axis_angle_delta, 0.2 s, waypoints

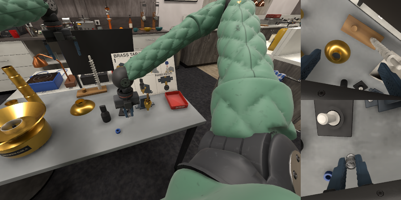R 507 -233 53, -1 0 -100, -36 -93 0, 18. L 901 -112 280, 0 0 -100, 0 -100 0, 110. Camera 128 -59 475, 60 -50 -63, -64 -77 0

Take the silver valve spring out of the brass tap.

right position: -0.1 0.0 -2.7; rotation: -0.55 -0.55 0.63 0.6; gripper: 1.3
left position: 0.0 0.0 0.1; rotation: -0.80 -0.60 -0.05 0.1
